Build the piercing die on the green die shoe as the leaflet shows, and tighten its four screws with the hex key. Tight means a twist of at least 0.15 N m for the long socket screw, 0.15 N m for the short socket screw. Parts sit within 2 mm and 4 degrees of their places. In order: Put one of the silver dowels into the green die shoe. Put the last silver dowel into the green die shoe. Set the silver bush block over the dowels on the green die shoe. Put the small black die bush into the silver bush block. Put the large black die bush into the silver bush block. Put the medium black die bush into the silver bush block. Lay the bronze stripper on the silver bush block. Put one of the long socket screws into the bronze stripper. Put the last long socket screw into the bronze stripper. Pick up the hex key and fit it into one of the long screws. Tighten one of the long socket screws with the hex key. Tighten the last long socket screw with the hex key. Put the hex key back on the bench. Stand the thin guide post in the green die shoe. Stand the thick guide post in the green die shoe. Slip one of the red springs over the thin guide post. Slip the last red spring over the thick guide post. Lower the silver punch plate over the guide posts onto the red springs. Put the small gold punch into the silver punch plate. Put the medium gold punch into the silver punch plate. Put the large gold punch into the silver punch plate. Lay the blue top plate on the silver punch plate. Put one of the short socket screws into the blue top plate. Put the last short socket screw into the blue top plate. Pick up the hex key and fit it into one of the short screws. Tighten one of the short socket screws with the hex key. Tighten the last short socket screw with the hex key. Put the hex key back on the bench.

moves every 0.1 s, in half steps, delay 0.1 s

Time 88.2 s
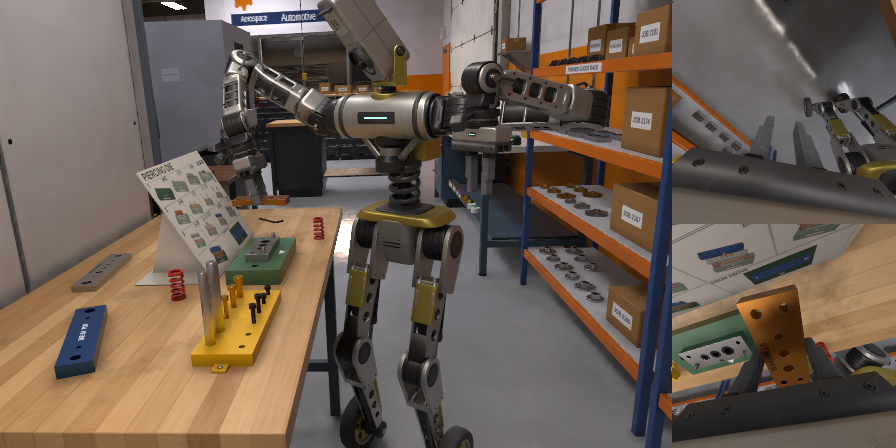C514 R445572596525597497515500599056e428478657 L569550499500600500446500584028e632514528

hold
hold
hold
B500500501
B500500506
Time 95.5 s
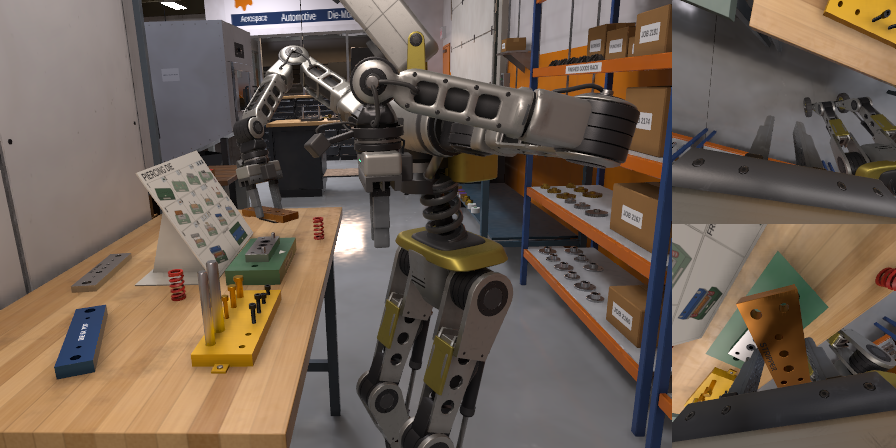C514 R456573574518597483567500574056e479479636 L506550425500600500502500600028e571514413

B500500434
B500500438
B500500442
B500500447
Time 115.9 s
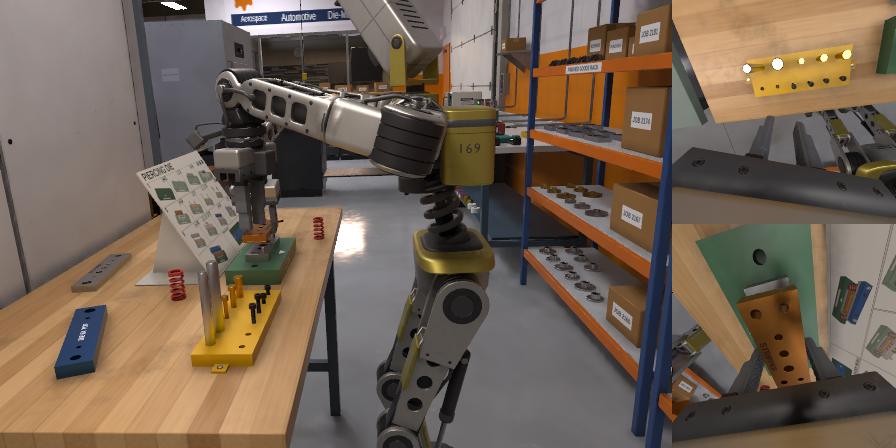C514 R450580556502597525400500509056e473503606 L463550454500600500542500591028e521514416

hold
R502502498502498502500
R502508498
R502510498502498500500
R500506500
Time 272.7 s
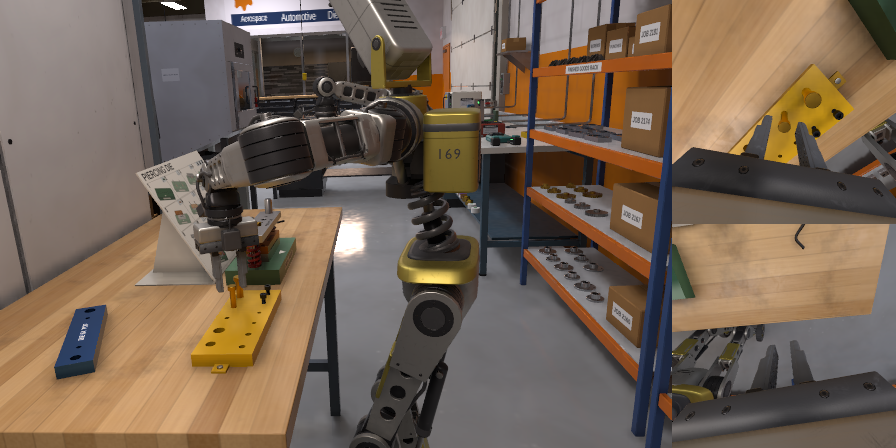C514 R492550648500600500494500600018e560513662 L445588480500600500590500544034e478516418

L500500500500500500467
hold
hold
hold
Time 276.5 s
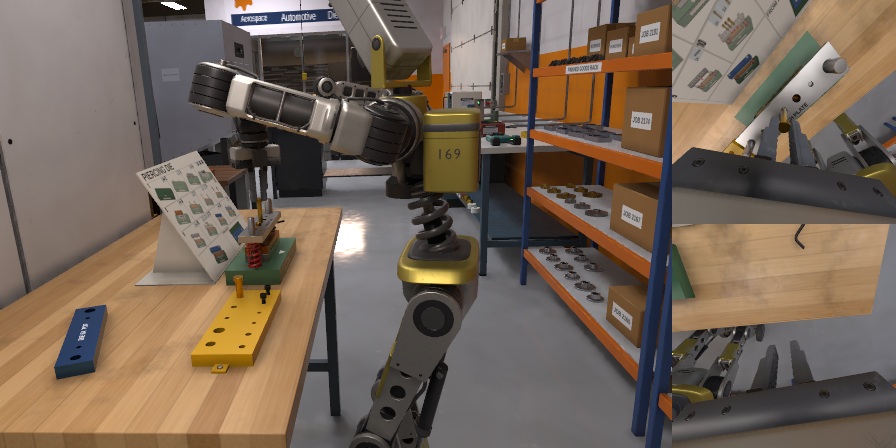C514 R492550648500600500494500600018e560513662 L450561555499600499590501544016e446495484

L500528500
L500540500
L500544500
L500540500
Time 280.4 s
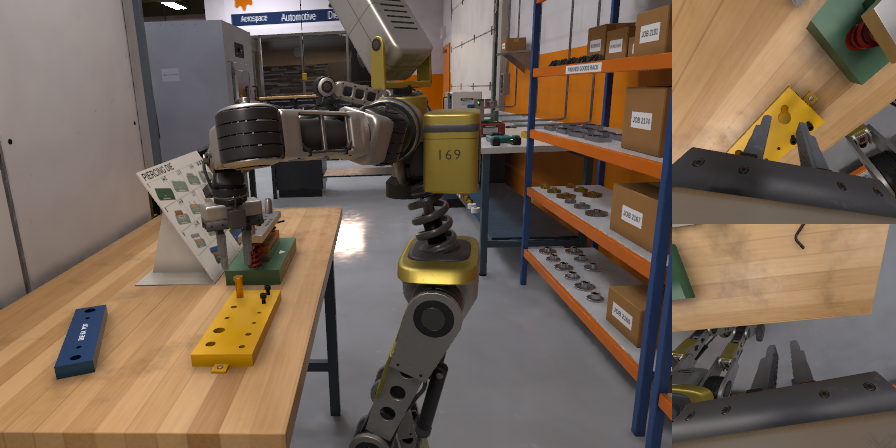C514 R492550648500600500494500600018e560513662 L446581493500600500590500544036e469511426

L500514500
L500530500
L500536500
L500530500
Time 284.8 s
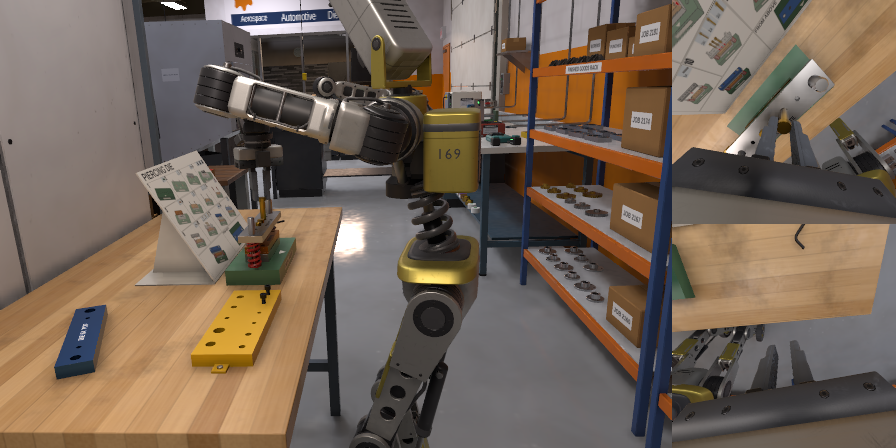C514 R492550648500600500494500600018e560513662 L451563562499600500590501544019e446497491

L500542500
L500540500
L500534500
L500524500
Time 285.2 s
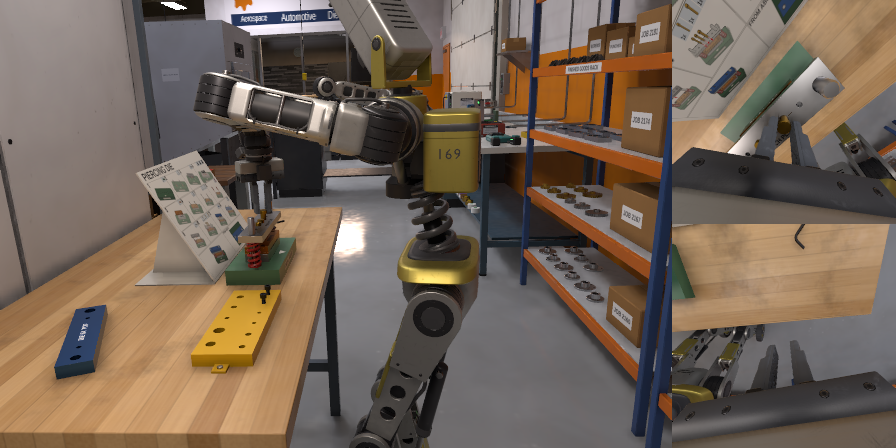C514 R492550648500600500494500600018e560513662 L450572562499600500590501544019e446500492

L500514500
hold
hold
L500504500500500500511
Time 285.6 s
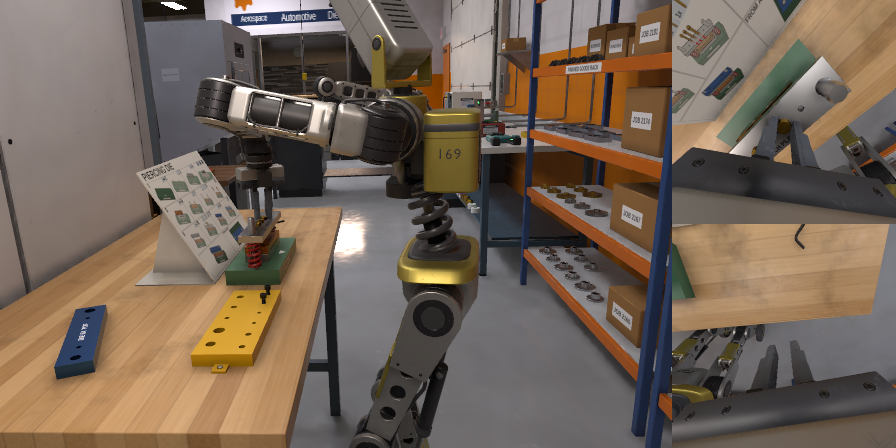C514 R492550648500600500494500600018e560513662 L450574562499600500590501544019e445501493

hold
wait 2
L500498500
L498478498
L495456495
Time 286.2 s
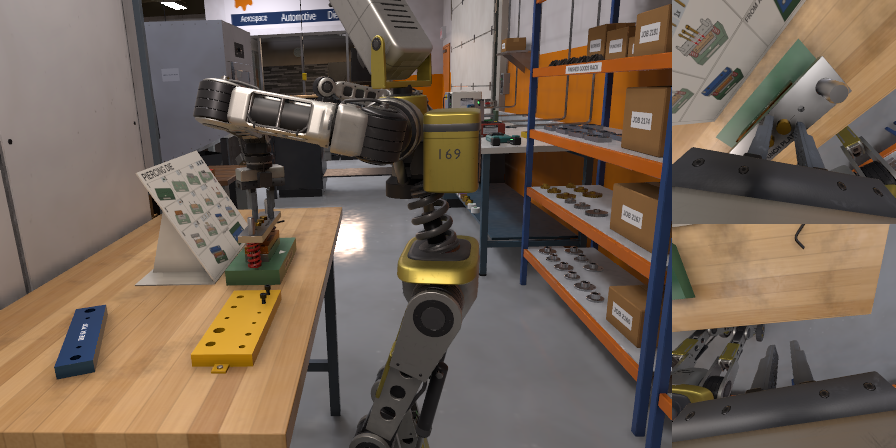C514 R492550648500600500494500600018e560513662 L451574562499600500590501544030e445501492

L485442477500502500500
L472444455500502500540
L455470434500502500540e501484432
L445502420500502500523e502498424
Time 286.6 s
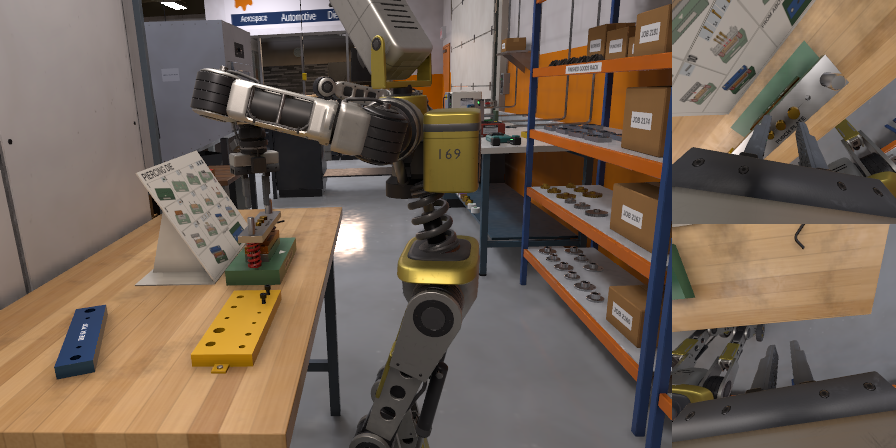C514 R492550648500600500494500600018e560513662 L446562556499600501590501543066e446496482

L442522413498504498500
L439526411
L439528411500502500500
L441528411500504500500
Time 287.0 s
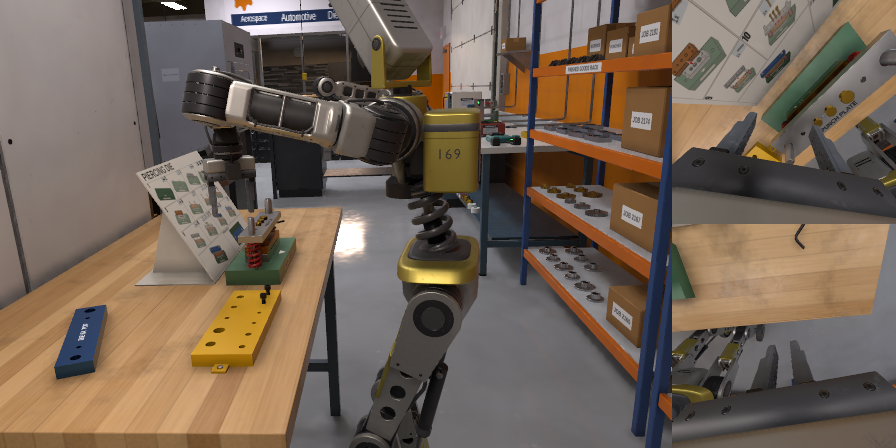C514 R492550648500600500494500600018e560513662 L433566537500600500591500541074e447501465

L442528413e515518437
L440526413500502500500e517514445
L440526413500502502500e517516449
L441528411498504500500
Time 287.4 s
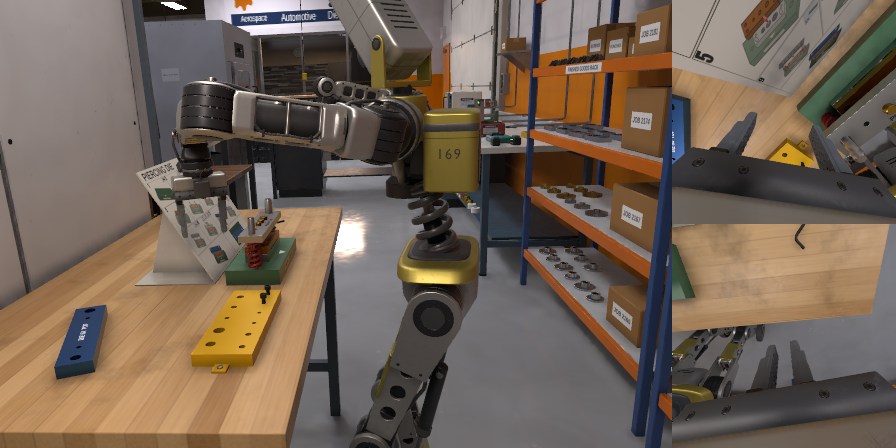C514 R492550648500600500494500600018e560513662 L420572518500600501592500539074e450505452

L441528411498504500500
L442526413
L440526413500502500500
L440526413500504500500e512514479
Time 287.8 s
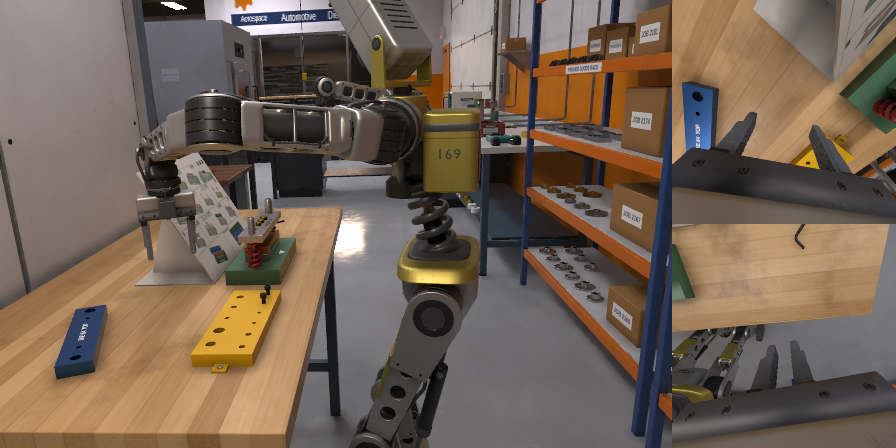C514 R492550648500600500494500600018e560513662 L407578499500600500593500537074e453510444

L440528413e506512489
L440526413498504502500e503516493
L442526413e496522501
L442526413500502500500e492522510
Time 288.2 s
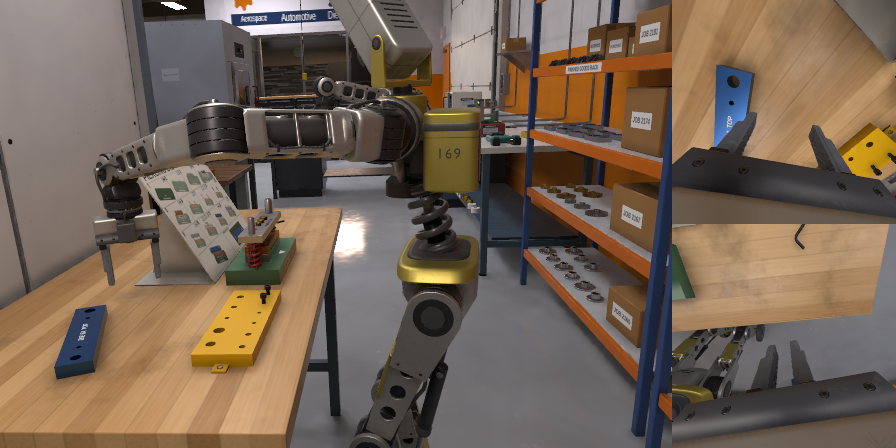C514 R492550648500600500494500600018e560513662 L394584480500600500594500534074e454513443

L445526420500502500500e488520519
L451524429
L464522447498502502500
L476518466
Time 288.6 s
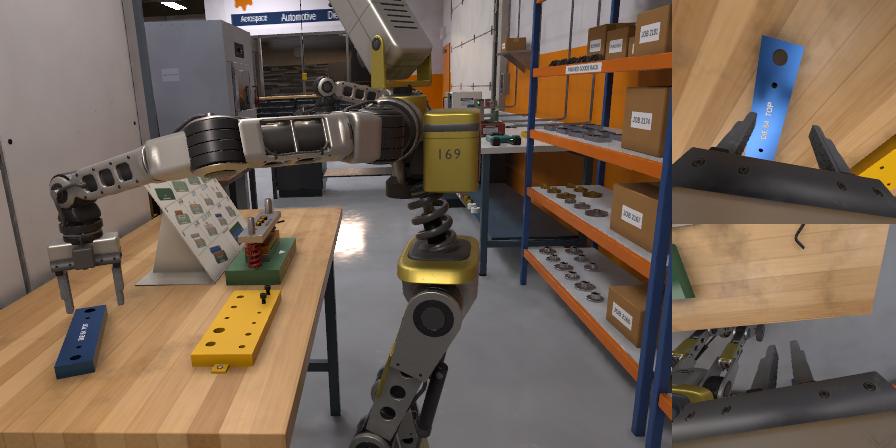C514 R492550648500600500494500600018e560513662 L383590463500600500594499533074e451518447

L486512485500502500500
L495504497
hold
hold
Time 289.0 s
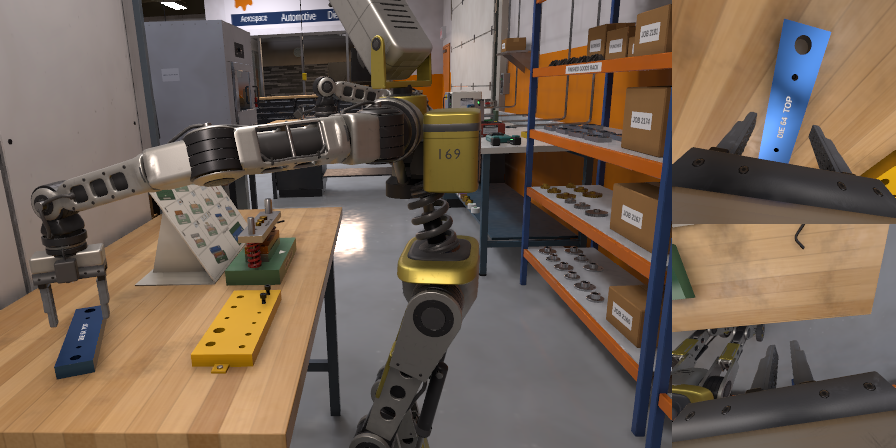C514 R491550648500600500494500600018e560513662 L381592460501600500595499532074e450520449

L500520500
L498538500
L500546502
L500540502
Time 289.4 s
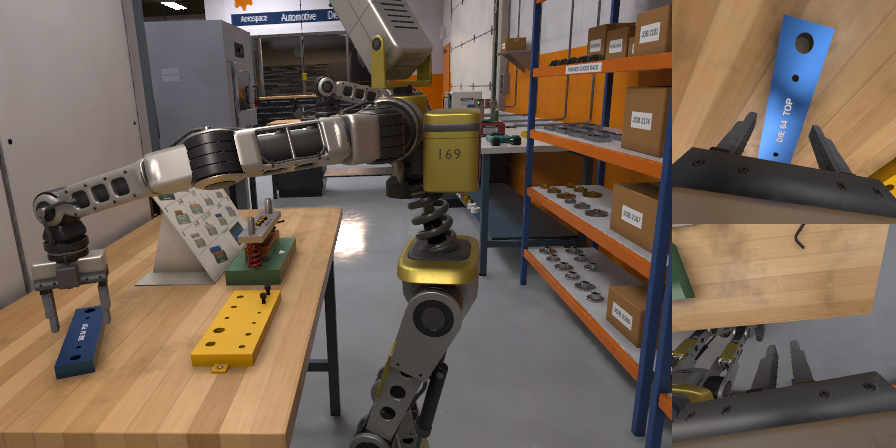C514 R492550648500600500494500600018e560513662 L381597460500600500595500532074e450524451

L500524500
L500508500
hold
L500500500500500500460
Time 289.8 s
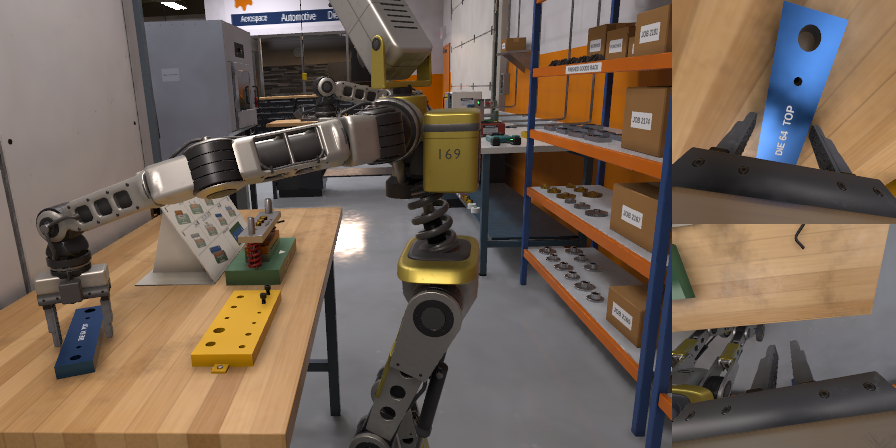C514 R492550648500600500494500600018e560513662 L381601460500600500595500532074e449525452

L500500500500500500460
L500500500500500500460
L500500500498500502490
L500500500498500502490
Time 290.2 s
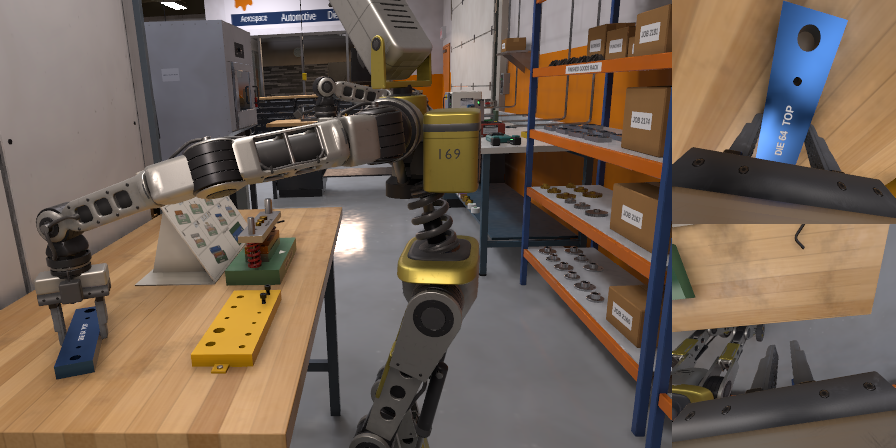C514 R492550648500600500494500600018e560513662 L381601460500600500595500532056e450525452

L500500500500500500490
hold
hold
hold
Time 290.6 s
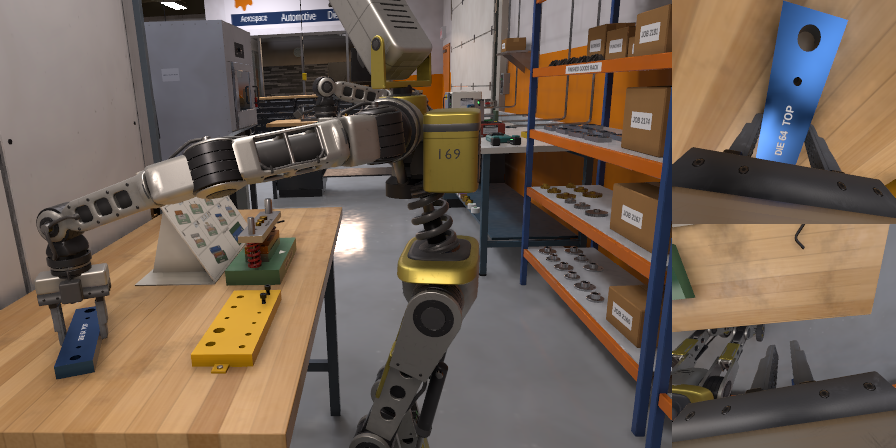C514 R492550648500600500494500600018e560513662 L381601460500600500595500532056e450525452

hold
L500476500
L500450500
L498416500
Re498500500 L500394502e507446484
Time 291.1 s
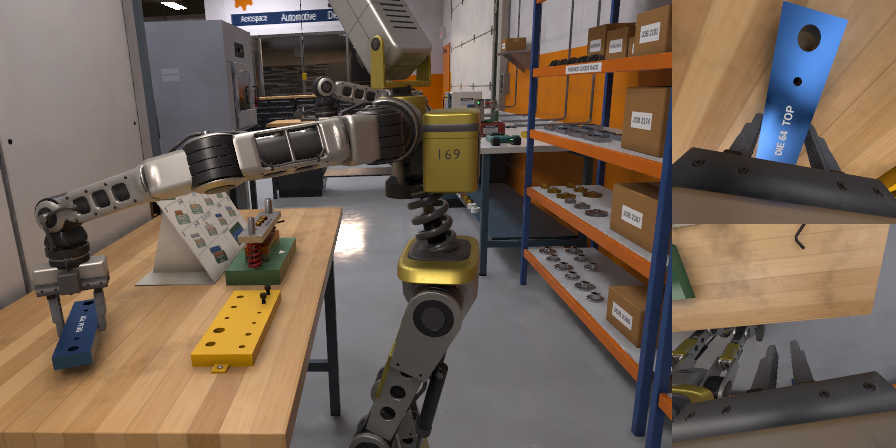C514 R491550648500600500494500600018e560513662 L381593460500600500595500532056e451521449

L498382500e508440488
L500380502
L503382503
L510386510
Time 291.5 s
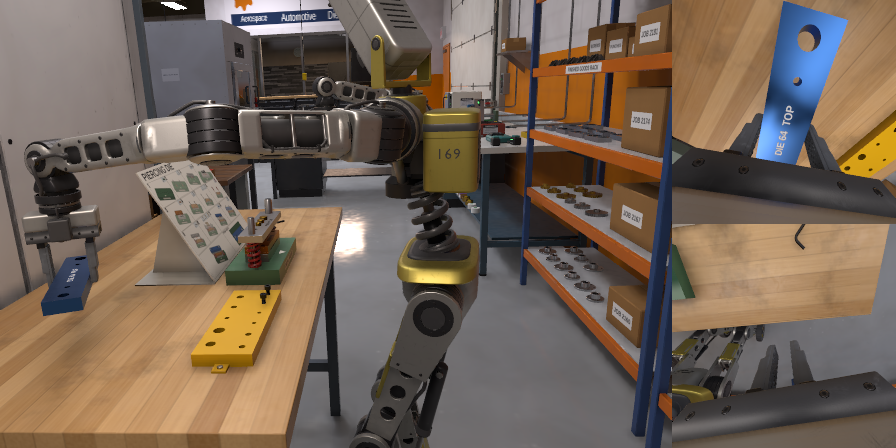C514 R491550648500600500494500600018e560513662 L381568460500600500595500532056e452509447

L529404530500504500500
L550428552500506500500e528462469
L567458569500508500500e528470467
L577482579500510500500
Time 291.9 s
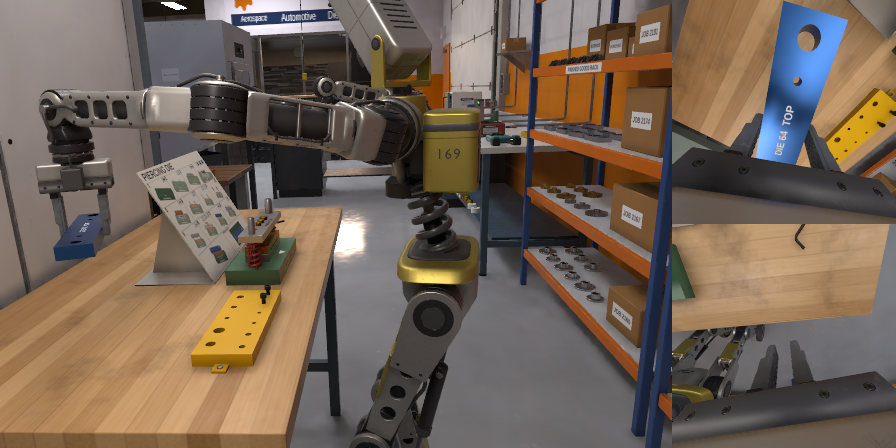C514 R491550648500600500494500600018e560513662 L391553470499600500596501528056e457502441

L580496583502510500500
L580500583502510500500
L578500583502510498500
L579498587500510498500e498486509
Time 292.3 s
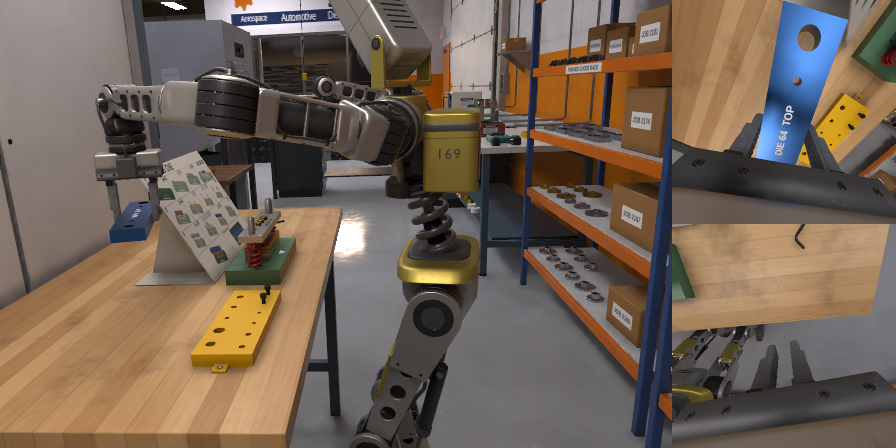C514 R491550648500600500494500600018e560513662 L408553487500600500598500521056e460501437

L577498589500512500500e493484516
L573498590502512500500e487486523
L569498591502512500500e481488533
L566500594502512498500e475482546
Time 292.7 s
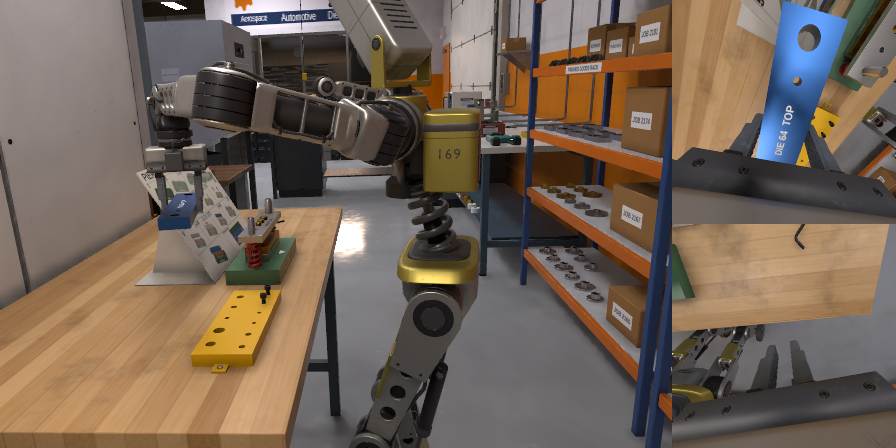C514 R491550648500600500494500600018e560513662 L423553506499600500599501513056e457498442

L562500597500512498500e472480559
L558498598500512500500e472480568
L557498600502512500500e472484578
L553498601502512500500e475484583
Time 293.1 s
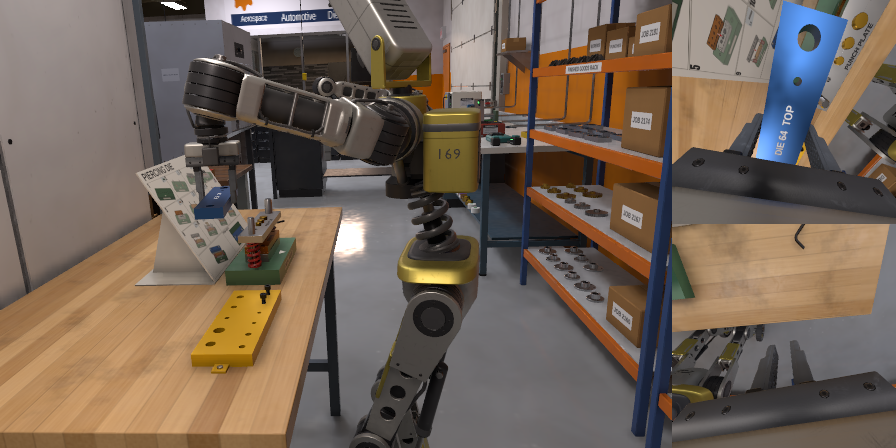C514 R491550648500600500494500600018e560513662 L436554527500600500600500504056e451494457

L551498601502512500500e479486591
L549498600500512500500e484490594
L545504592500510500500e489494590
L539512582502510500500e493500579
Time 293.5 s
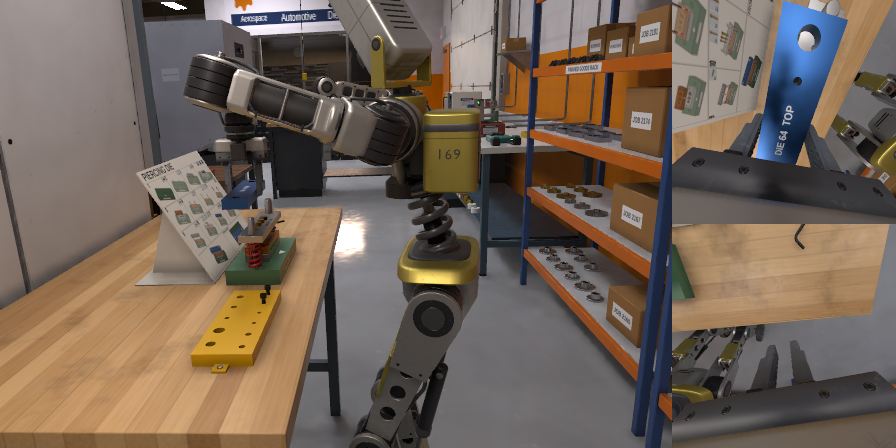C514 R491550648500600500494500600018e560513662 L447555548500600500600500496056e448492477

L524524552e495508550
L511532520e495514524
L503522503e497510507
hold
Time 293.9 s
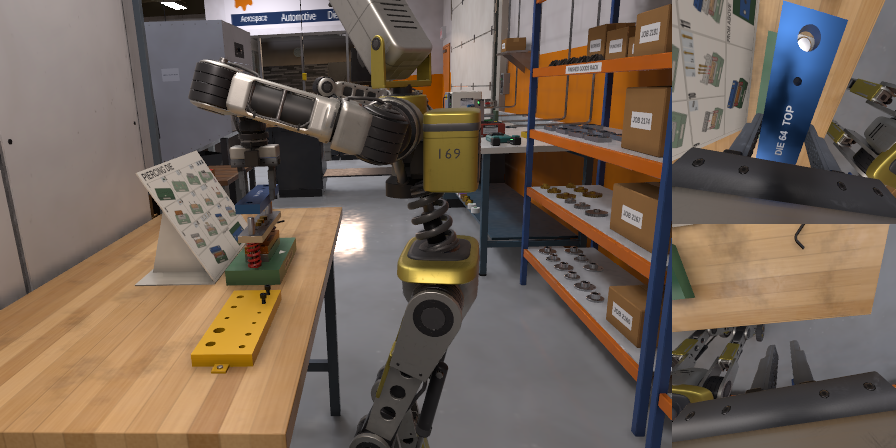C514 R491550648500600500494500600018e560513662 L450561555500600500600500493056e446495484

hold
hold
L498502498498502500500
L500512500
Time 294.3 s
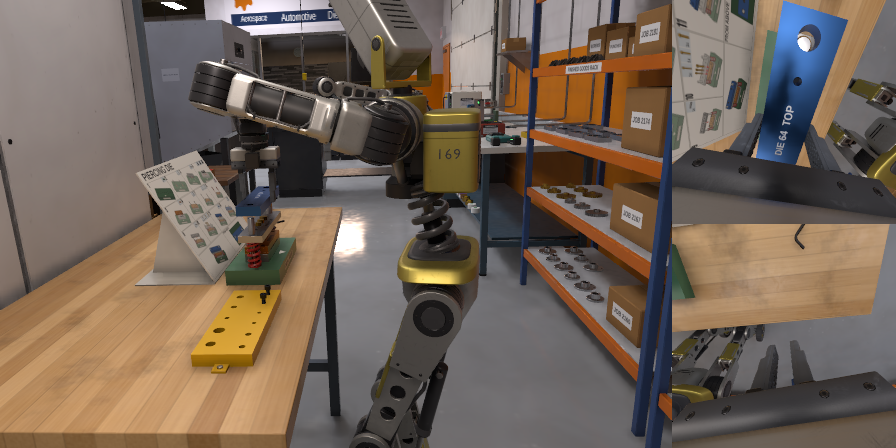C514 R491550648500600500494500600018e560513662 L450562555500600500600500493056e446495484

L502518502
L502522500
L500530500
L500536500
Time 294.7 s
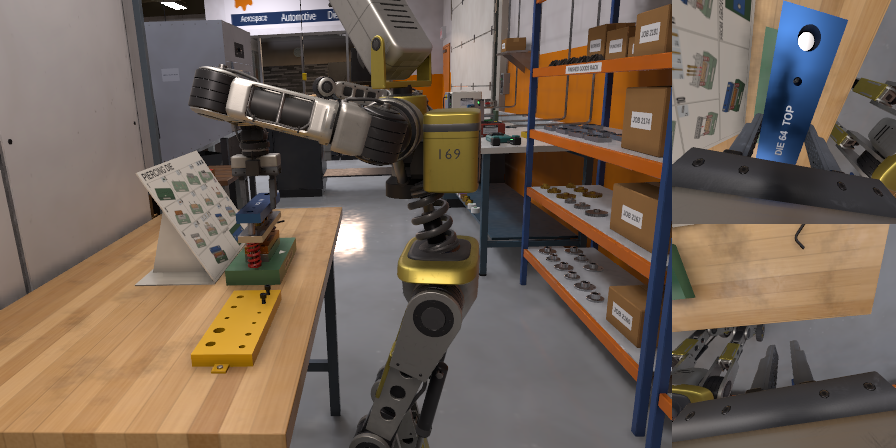C514 R491550648500600500494500600018e560513662 L450568555500600499600500492056e446498485

L500530500
L500520500
L500508500
hold
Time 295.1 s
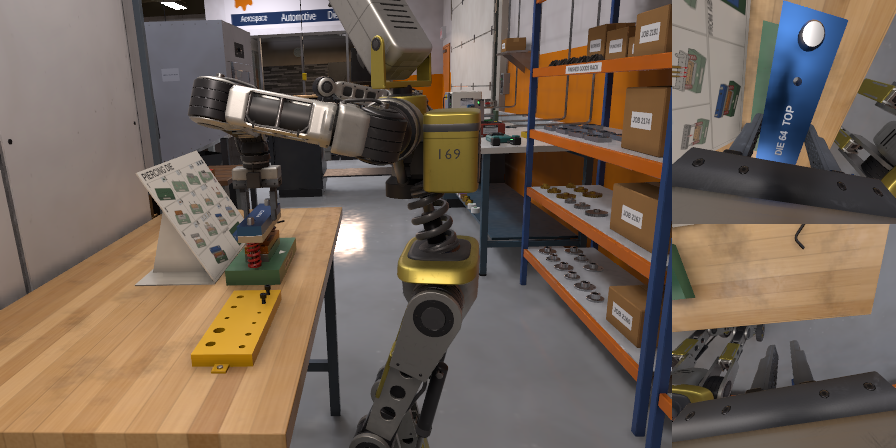C514 R492550648500600500494500600018e560513662 L450573555500600500600500492056e445501486

hold
L500504500500500502510
hold
hold
hold
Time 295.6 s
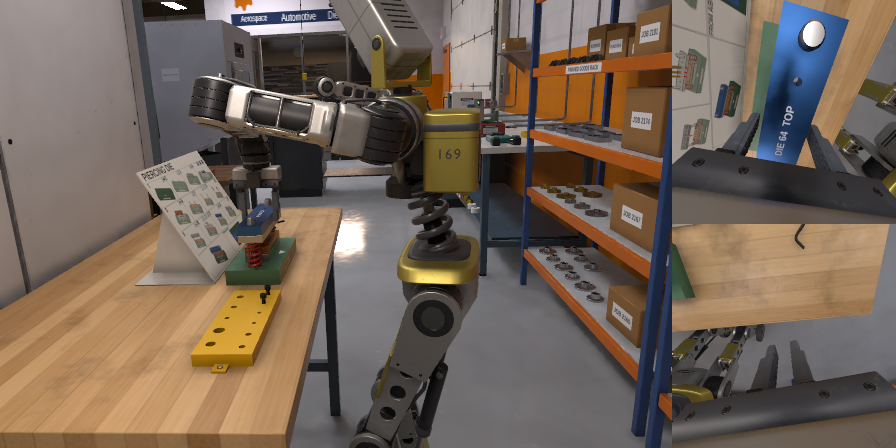C514 R492550648500600500494500600018e560513662 L450573555500600500600500492066e445501486

L502498500
L500484500
L500466500e505478497
L500450500e507472494
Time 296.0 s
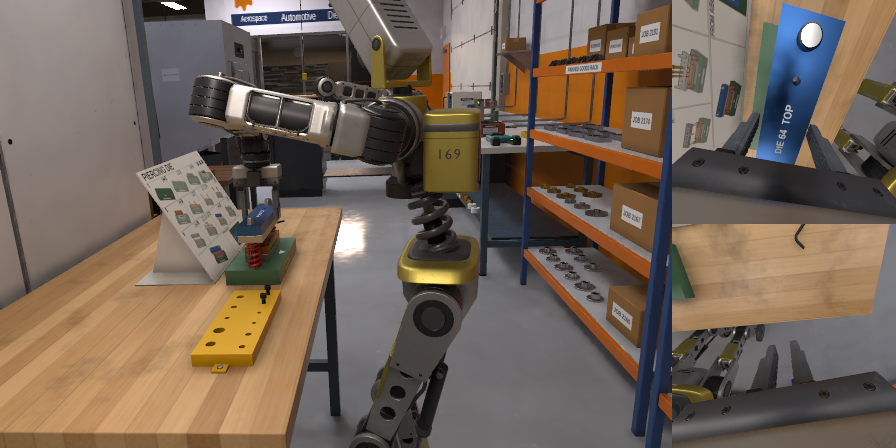C514 R492550648500600500494500600018e560513662 L450570555499600500600501492066e445499485

L500444500e509470494
L500450500
L500462500
L500478500
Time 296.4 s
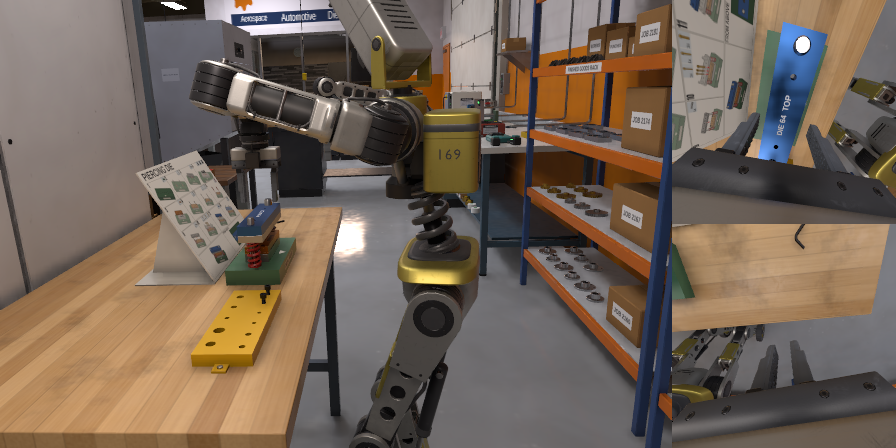C514 R492550648500600500494500600018e560513662 L450559555499600500600501492066e447493484

hold
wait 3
L500500500 B500500501
B500500510
B500500527
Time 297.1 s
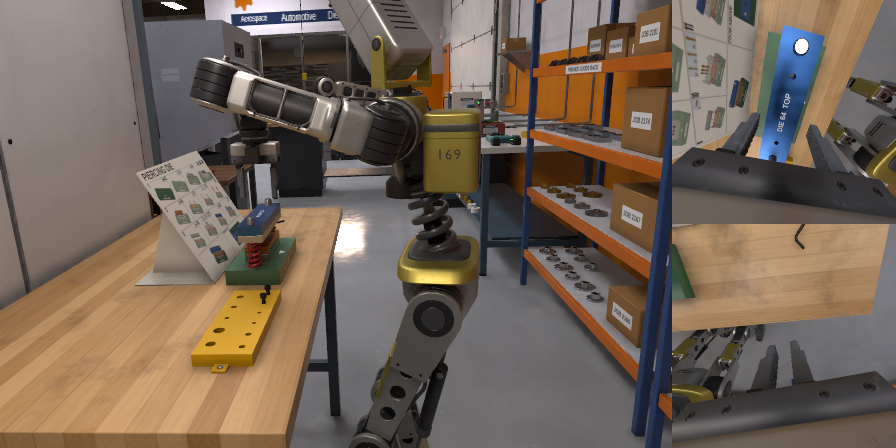C514 R491550648500600500493500600018e559513662 L450558555499600500600501493066e448493483

R498500498 L500500498 B500500545
B500500557
B500500560
L500500498 B500500555
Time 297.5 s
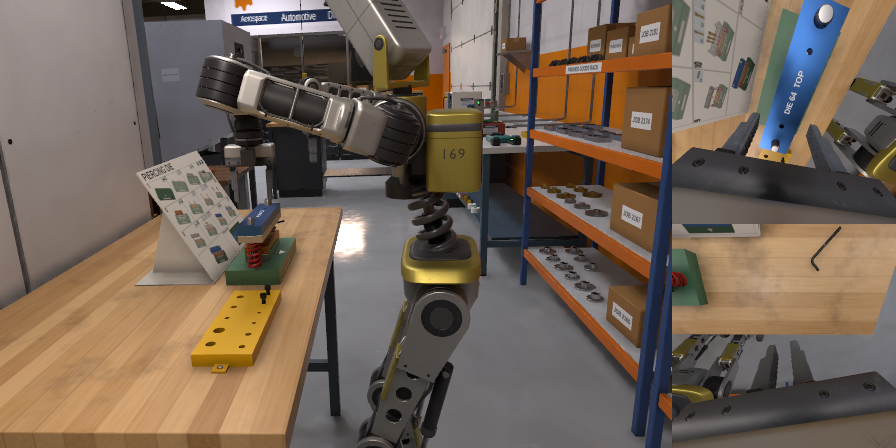C514 R475550639500600500479500598018e538513663 L448558541500600500600501507066e456493469

R500500500 B500500543
B500500525
R502500502 L500500502 B497500506
R503500503 L501500504 B487500491
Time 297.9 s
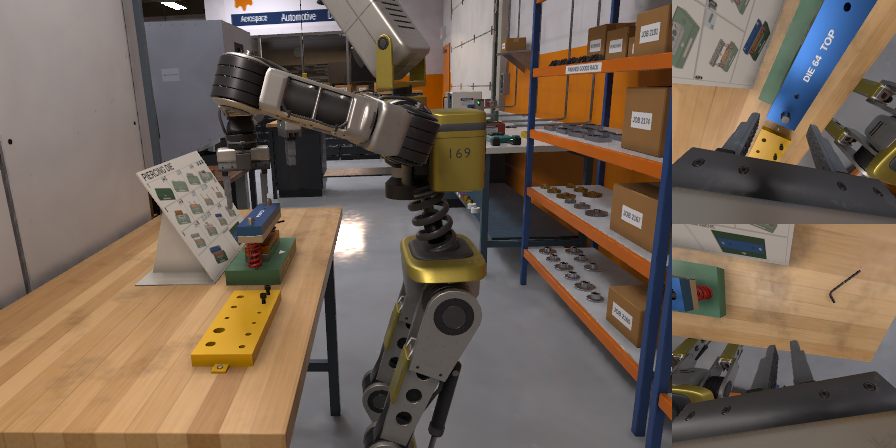C514 R464550630500600500469500595018e527513662 L447559530500600500598500518066e462493461

B478500483
B477500484
B487500491
hold
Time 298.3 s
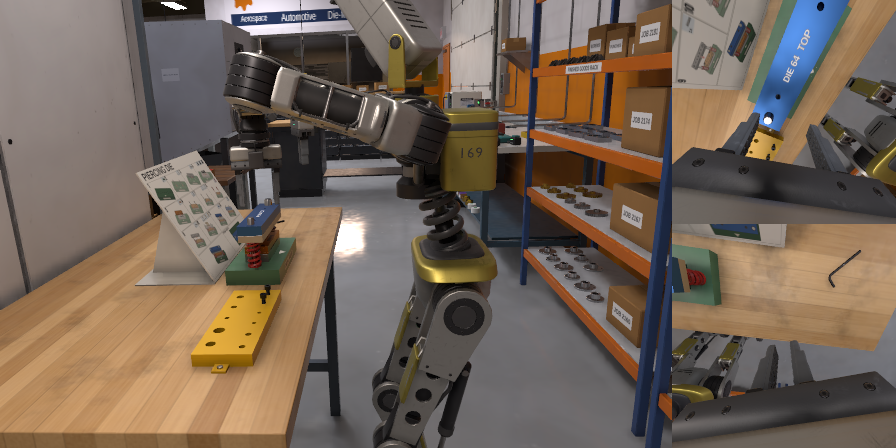C514 R477550634500600500473500596018e541513662 L456558535499600500599501513066e468493464

hold
hold
hold
hold
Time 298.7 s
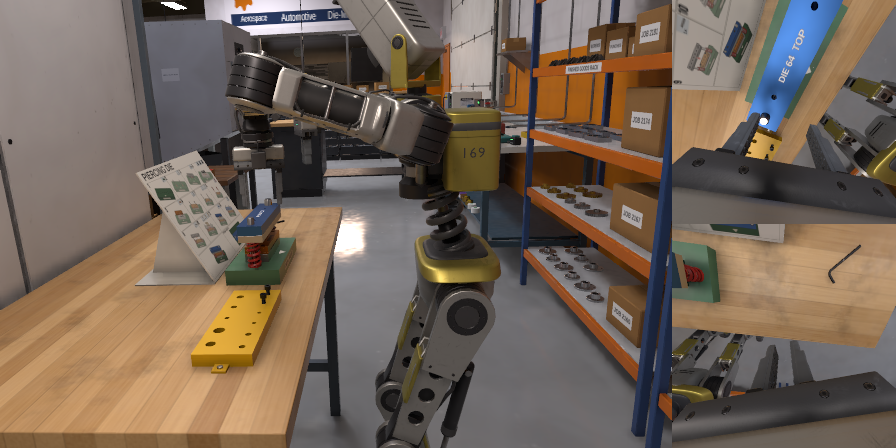C514 R476550634500600500473500596018e540513662 L455558535499600500599501513066e467493464

hold
L501490487500500500463
L502486473
L503506450500498500500
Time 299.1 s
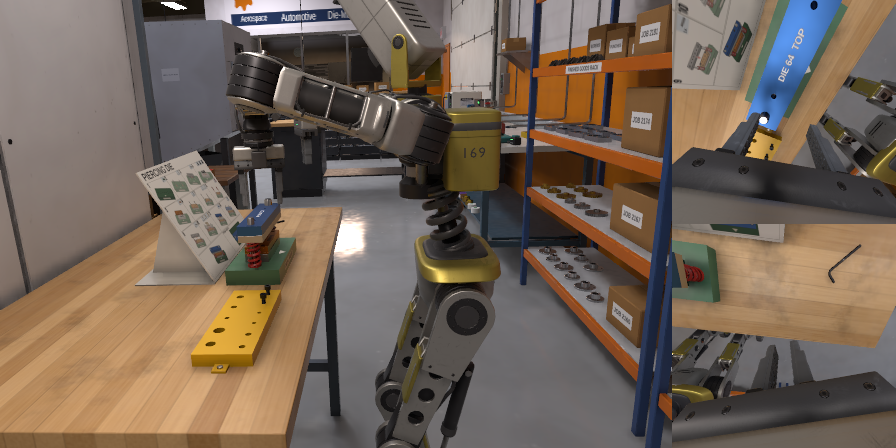C514 R476550634500600500473500596018e540513662 L455557533499600500599501513066e468493461

L505534431
L507552419500498500500
L508554414500496500500e524524423
L507556412e529524426
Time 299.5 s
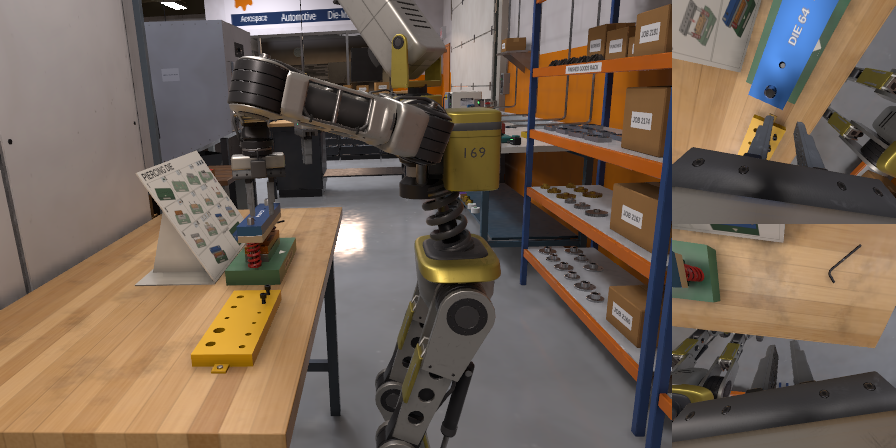C514 R476550634500600500473500596018e540513662 L457565518499600500599501515029e472497446

L507554412500498498500e533528427
L507556412500498498500e537532428
L508554414500496500500e543530433
L507550421
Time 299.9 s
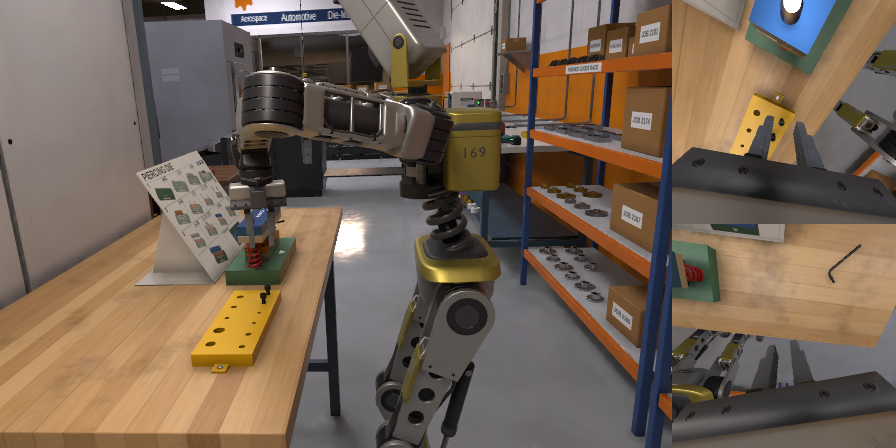C514 R476550634500600500473500596018e540513662 L458577499500600500599500517029e480504430

L505544429
L504534444
L504524460500498500500
L502512481
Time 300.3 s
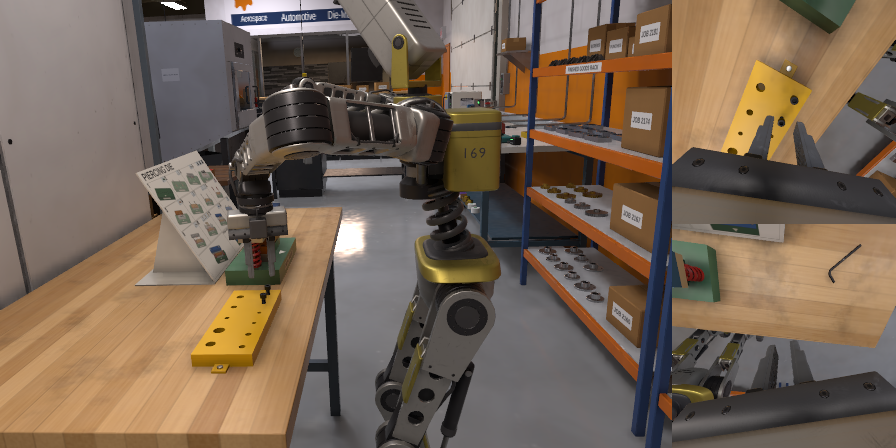C514 R476550634500600500473500596018e540513662 L459585485500600500598500518029e488509421

L501504494
hold
hold
L500514500
L500530500
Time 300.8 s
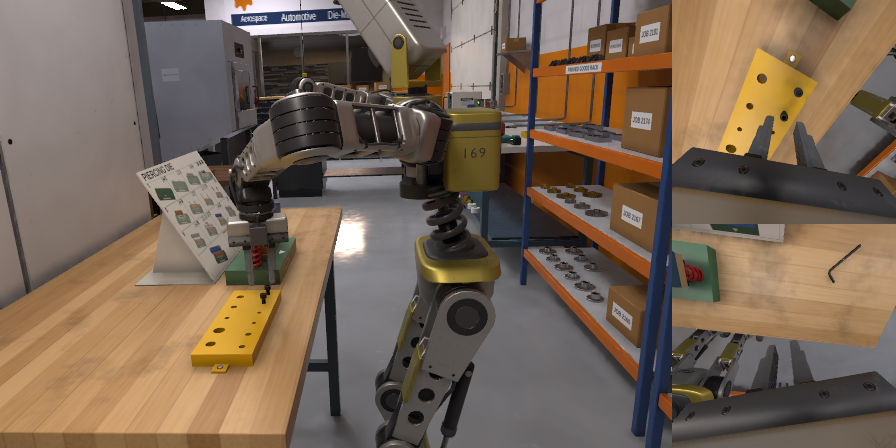C514 R476550634500600500473500596018e540513662 L459587483500600500598500519029e488510421

L500534500
L500530500
L500518500
hold
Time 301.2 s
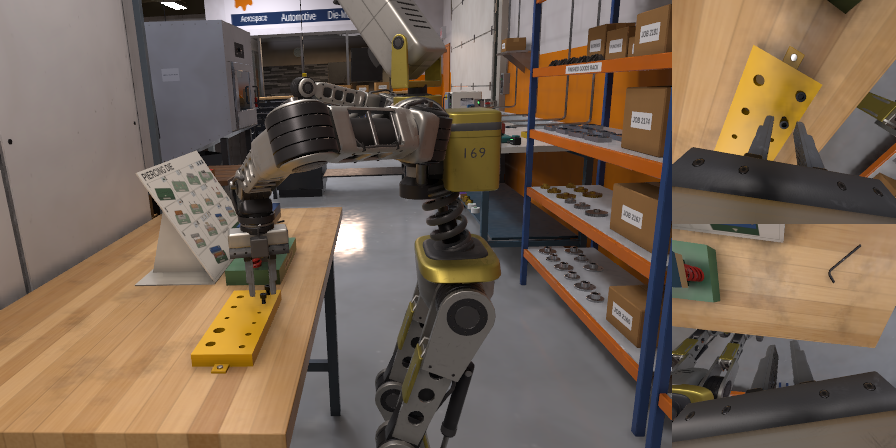C514 R476550634500600500473500596018e540513662 L459594483500600500598500519029e487512422

hold
L498498500500500500471
hold
L500500500
